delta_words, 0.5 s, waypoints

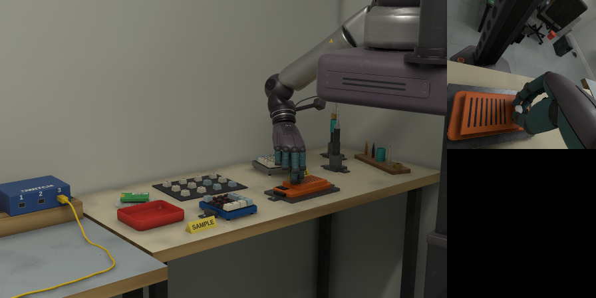R 177 447 1544, 0 100 0, 16 0 -99, 7, tips 15 36 124, 24 58 125, 6 59 125, -10 40 62, -21 40 56. Base. Camera 1311, 0 24 97, 100 0 0

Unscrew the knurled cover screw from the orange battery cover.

R left 2 up 1 ccw 56 close 7t502514496i498490497m500494497r500501494l500501496 B500500500
